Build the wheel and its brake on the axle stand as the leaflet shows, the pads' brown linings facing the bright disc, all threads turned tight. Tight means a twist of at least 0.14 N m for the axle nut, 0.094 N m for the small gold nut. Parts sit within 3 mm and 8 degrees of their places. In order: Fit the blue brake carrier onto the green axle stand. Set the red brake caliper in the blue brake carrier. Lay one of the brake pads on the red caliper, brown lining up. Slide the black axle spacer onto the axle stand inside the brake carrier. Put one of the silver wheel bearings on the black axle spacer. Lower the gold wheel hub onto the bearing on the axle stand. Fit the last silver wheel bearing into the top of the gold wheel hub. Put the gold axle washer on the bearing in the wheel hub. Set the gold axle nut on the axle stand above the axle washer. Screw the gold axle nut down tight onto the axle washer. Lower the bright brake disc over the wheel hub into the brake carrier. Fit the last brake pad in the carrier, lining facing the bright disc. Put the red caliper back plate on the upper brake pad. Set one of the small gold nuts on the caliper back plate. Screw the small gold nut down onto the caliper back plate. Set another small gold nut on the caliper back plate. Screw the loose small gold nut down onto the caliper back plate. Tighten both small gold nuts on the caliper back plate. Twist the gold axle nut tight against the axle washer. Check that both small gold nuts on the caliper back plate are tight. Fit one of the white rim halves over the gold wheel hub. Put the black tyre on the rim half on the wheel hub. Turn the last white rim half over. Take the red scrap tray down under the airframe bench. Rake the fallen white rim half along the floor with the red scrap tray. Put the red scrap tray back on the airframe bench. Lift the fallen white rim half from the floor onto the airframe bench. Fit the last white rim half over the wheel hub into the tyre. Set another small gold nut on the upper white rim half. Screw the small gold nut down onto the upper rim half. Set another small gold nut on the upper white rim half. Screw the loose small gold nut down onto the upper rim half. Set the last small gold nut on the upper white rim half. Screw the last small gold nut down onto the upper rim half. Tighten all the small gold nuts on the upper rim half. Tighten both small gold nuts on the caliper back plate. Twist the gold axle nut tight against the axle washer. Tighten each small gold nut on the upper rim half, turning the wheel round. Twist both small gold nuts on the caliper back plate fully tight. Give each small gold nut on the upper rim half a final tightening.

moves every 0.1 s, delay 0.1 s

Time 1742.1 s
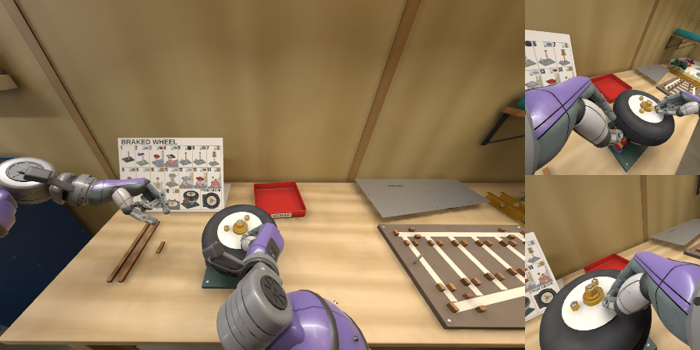C535 R493588319454569556571491570000t519541623i517556624m507545564r490542557e556601256 L440573324567567468457500410009t515470625i515436625m506456574r490460566e379546247 E500534

R501502502500506499500
R501502502500506499500
R501502502500507500500
R501502503500507500500e492499503
R502502503499507500500
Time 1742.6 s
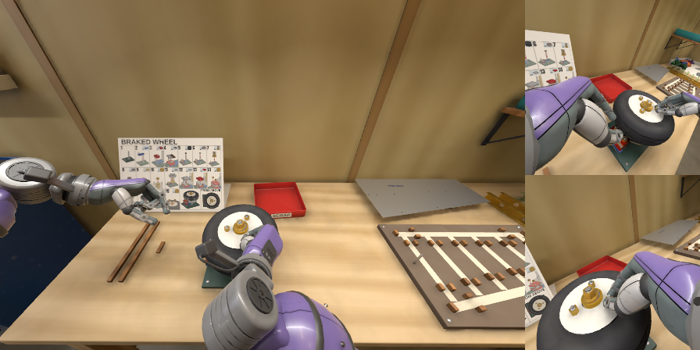C535 R493588319460569560578491562000t517541623i517556624m507545563r490543556e551602256 L440573324567567468457500410009t515470625i515436625m506456574r490460566e379546247 E500534

R502502503499507499500
R502502503500505500500
hold
hold
R501502502500501499500
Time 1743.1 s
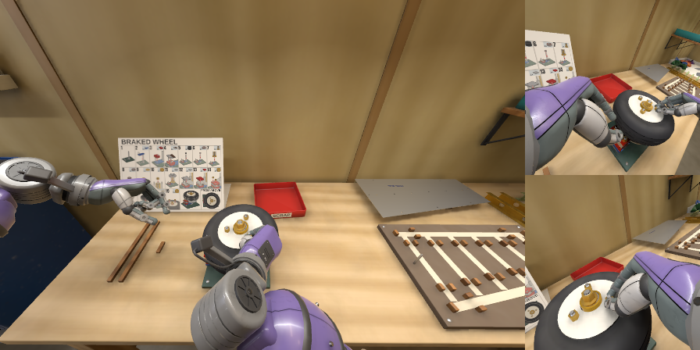C535 R494588320464569563582492556000t515541623i517556624m507545563r490543556e548601257 L440573324567567468457500410009t515470625i515436625m506456574r490460566e379546247 E500534

hold
hold
R501501502t503518493i503481492
R501500502t501506498i501493498
R501500503t500499500i496502500
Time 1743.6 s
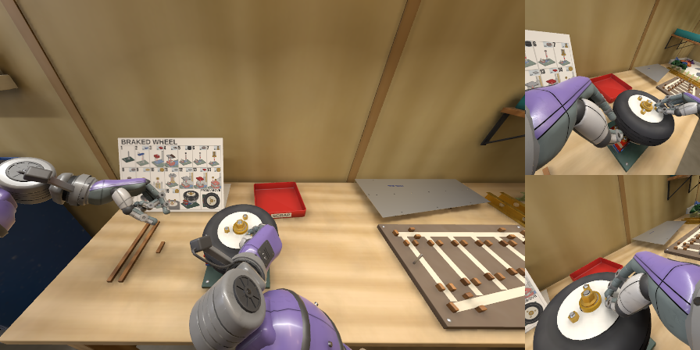C535 R494587319464569563582491556000t514543623i525553624m507545563r490543556e548601257 L440573324567567468457500410009t515470625i515436625m506456574r490460566e379546247 E500534

Rt501496501i493508502
Rt501494501i497509502
Rt502495500i498510502
Rt502492501i498515503m500499502r500499502
R504505499t502491501i497519503m500499505r500499505
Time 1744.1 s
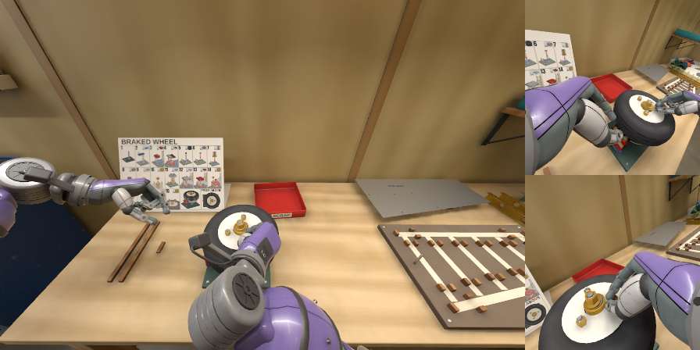C535 R493586320464568564582491556000t514538623i519551622m507545563r490543556e547601257 L440573324567567468457500410009t515470625i515436625m506456574r490460566e380546247 E500534

Ri496523504m499500506r500499505
Rt500495501i495525504m499500506r500499506
Ri495526504m500500505r500499505
Ri494527504m500499505r500499504
Ri492528503
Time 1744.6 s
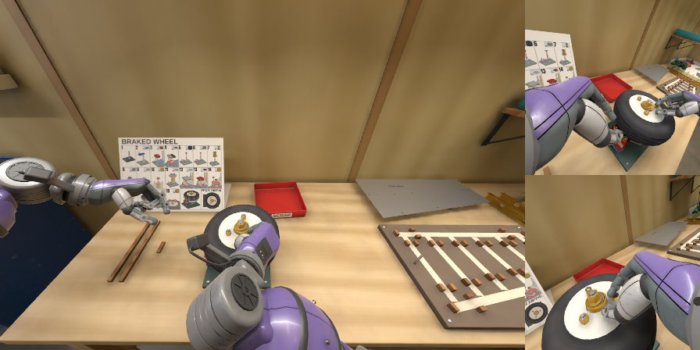C535 R492586320464568563582491557008t515529624i518558622m506544572r490541564e547601258 L440573324567566468457500410009t515470625i515436625m506456574r490460566e380546247 E500534

Ri491529503
R508504500t500501500i495511503
R507501500t501507499i498506502
R507498500498500500500t501513497i499497500m500500497r500500498
R506496500499495500500t500499500i498506502m500500501r500500501
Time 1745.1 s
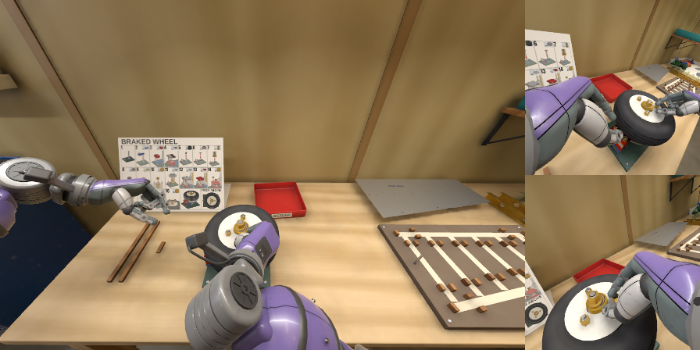C535 R492585320464569563582491557003t515532624i517558623m506544574r490540566e547601258 L440573324567567467457500410009t515470625i515436625m506456574r490460566e380546246 E500534

R504497502499489500500i498508503m500500501r500500501
R503498503500485500500i498508502e526498502
R504499504500483500500i499502500
R505499504500482500500i500499499
R505500504500481500500
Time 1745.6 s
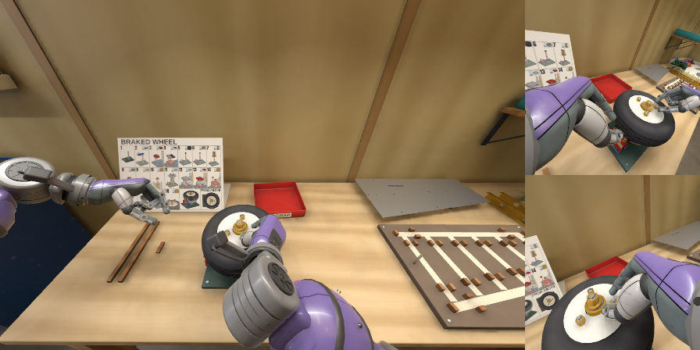C535 R494584321451569553567491574010t515530624i515565626m506544574r490540566e556600258 L440573324567567468457500410009t515470625i515436625m506456574r490460566e379546247 E500534

R504500504500480500500
R504500504500481500500e535490502
R504499504500482500500e535487503
R503499503500486500500
R502500501500492501500
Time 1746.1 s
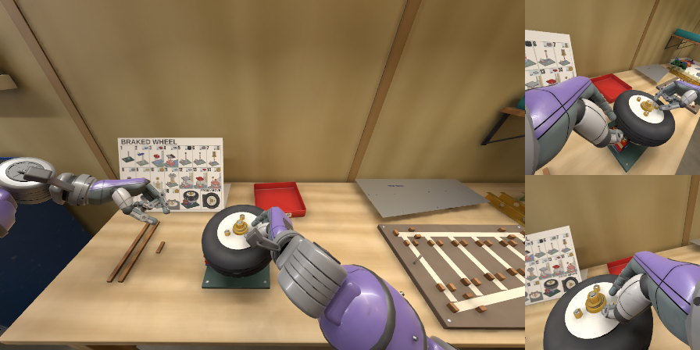C535 R495584322437570534539491592009t515529624i515564625m506544574r490540566e573596259 L440573324567567468457500410009t515470625i515436625m506456574r490460566e379546247 E500534

hold
R500500500500500500500
hold
hold
R499503499500502500500t500498500i500502500
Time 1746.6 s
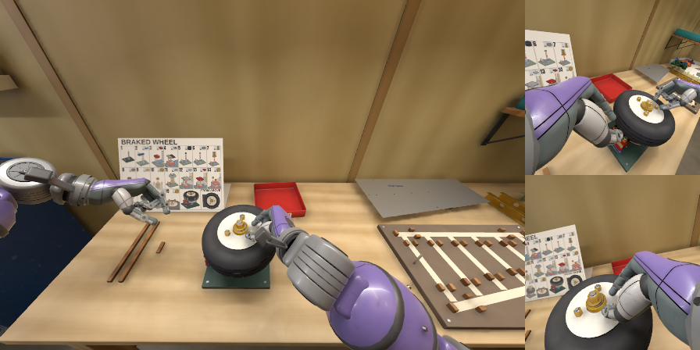C535 R496584322435569531535491593009t515529624i515564625m506544574r490540566e577595259 L440574324567567468457500410009t515470625i515436625m506456574r490460566e379546247 E500534

R499506499500504500500
R499507499500504500500t500499500
R500506500
R500503500
hold
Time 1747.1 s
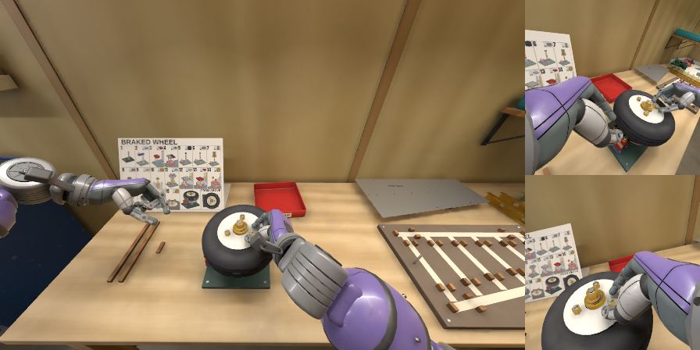C535 R495587322436569534539491592012t515528624i515565625m506544574r490540566e575596257 L440574324567567468457500410009t515470625i515436625m506456574r490460566e379546247 E500534

hold
R500502500
R500504500
R500505500
R500505500
R500505500
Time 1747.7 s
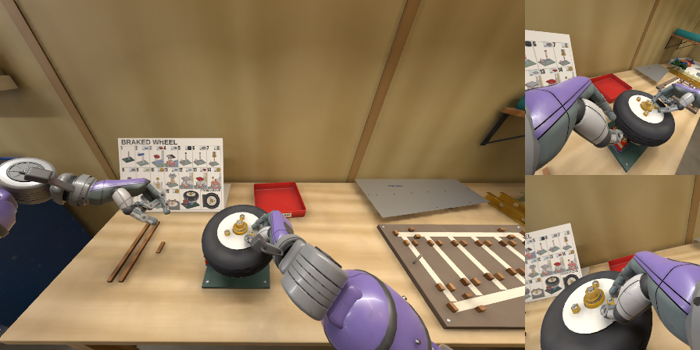C535 R495587322436569534539491592011t517529624i515565625m506544574r490540566e575597256 L440574324567567468457500410009t515470625i515436625m506456574r490460566e379546247 E500534

Rt497499500
Rt495498500
hold
Rt494498501
Rt493498501
Rt492498500
hold
Rt491497500
Rt491497500
Rt490497500
Rt494500500i500499500
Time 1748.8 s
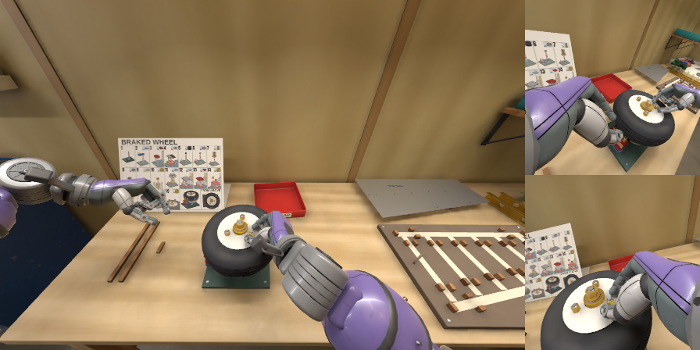C535 R495587322436569534539491592011t517529624i515565625m506544574r490540566e576597256 L440574324567567468457500410009t515470625i515436625m506456574r490460566e379546247 E500534

R500505501t497503500i500497500
Rt498504500i500497500
Ri500496500
Rt496504500i500496500
Rt496504500i500496500
Rt496504500i501496500
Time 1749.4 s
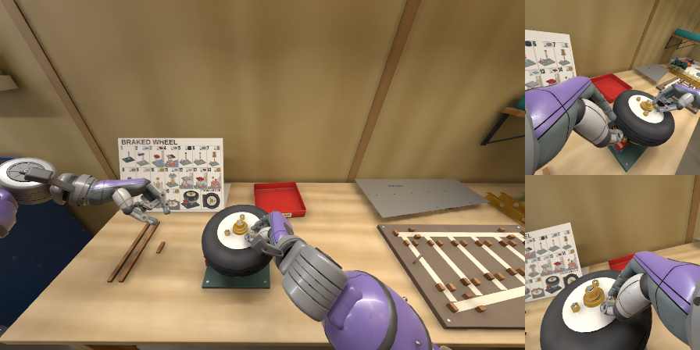C535 R495588322436569534539491592004t519533624i516560625m506544574r490540566e576597256 L440574324567567468457500410009t515470625i515436625m506456574r490460566e379546247 E500534

Rt496504500i500501500
Rt496502499i500497499
Rt496507497i501492497m500500498r500500498
Rt497512495i502486495m500500497r500500497
Rt497513495i502486495m500500497r500500497
Rt497513496m500500497r500500497
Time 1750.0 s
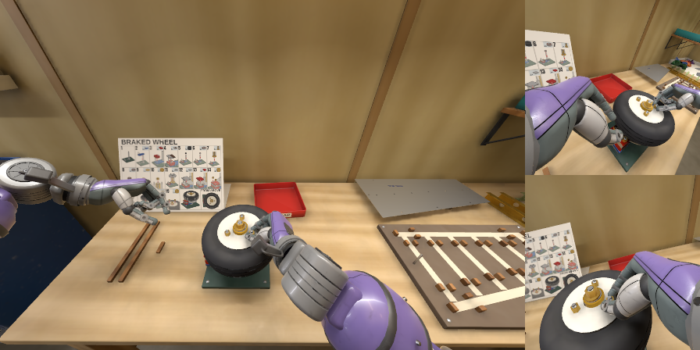C535 R495588322436569534539491592001t519536624i516559625m506544572r490540564e576597256 L440574324567567468457500410009t515470625i515436625m506456574r490460566e379546247 E500534

Rm500500497r500500497
Rm500500497r500500497
hold
Rm500500497r500501497
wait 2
R500503500499502500500t498515494i503484494m500500497r500501498
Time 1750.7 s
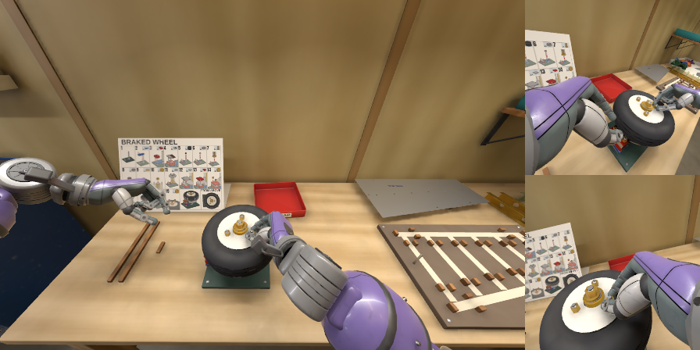C535 R495588322436569534539491592000t519536624i516559625m506544566r490541558e576597256 L440574324567567468457500410009t515470625i515436625m506456574r490460566e379546247 E500534

R500503500499504500500t499524490i505476489
R499503500500507499500t499525489i505474488m500501498r500501499
R499502499500509499500m500501499
R499502499500510500500t500522490r500501500
R499502499499511500500e483505500
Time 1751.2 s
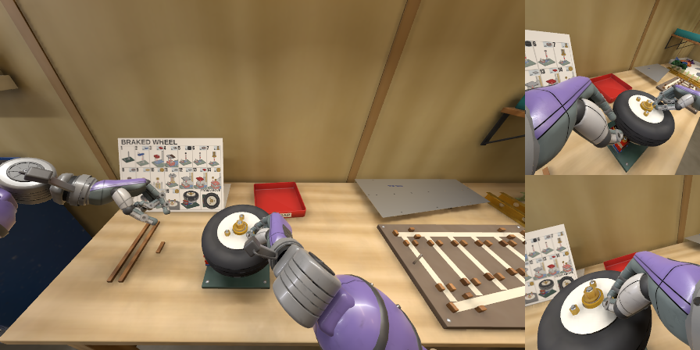C535 R495588322439569539546491588000t518540623i516555624m507545563r490542556e571599255 L440574324567567468457500410009t515470625i515436625m506456574r490460566e379546247 E500534

R499502499499512500500
R499502499500512499500
R499502499500513499500
R498502499500513500500
R499502500500509500500
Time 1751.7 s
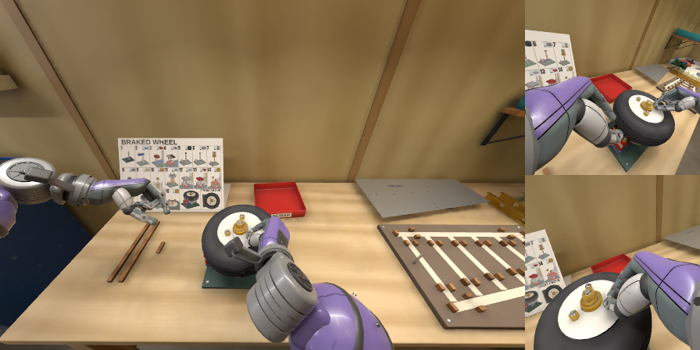C535 R495588322448569551563491577000t517540622i516556624m507545563r490543556e562601255 L440574324567567468457500410009t515470625i515436625m506456574r490460566e379546247 E500534

hold
Rt503521491i505475488m500500499
hold
Rt503516494i504481492
R499501501t501506498i501494498m500500501
R499500501t500500499i500501500
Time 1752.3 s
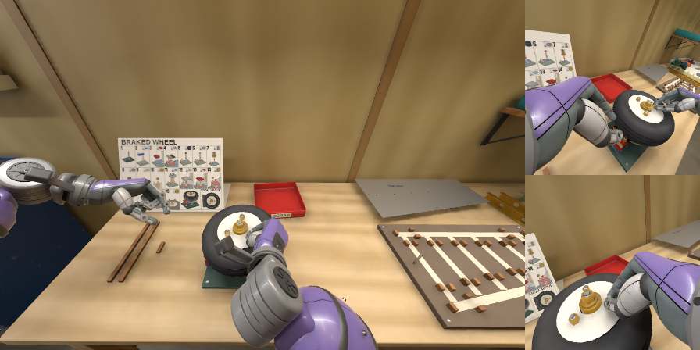C535 R495588322452569555569491572000t516540623i516556625m507545562r490543556e558602255 L440574324567567468457500410009t515470625i515436625m506456574r490460566e379546247 E500534

R500500501t500500499
R500500501t500499499i500500499
Rt500499500i500500499
Rt500495501i500504500m500499501r500499501
Rt500492502i500505500m500499505r500499505
Rt499491502i499505500m500500505r500497506
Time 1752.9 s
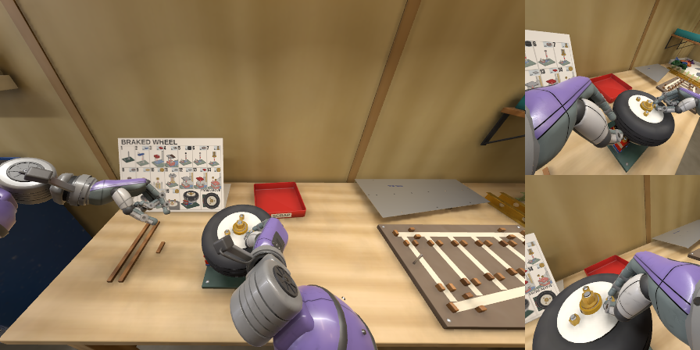C535 R495587322452569554569491572002t516536622i516561625m507545564r490543556e557602255 L440574324567567468457500410009t515470625i515436625m506456574r490460566e379546247 E500534

Rt498491502i499502500m500500505r500498507
Rt498491501m499501504r500499505
R499502500499500500500t497491501m499499505
Rm500500502
Rt497492502m500500502r500500501
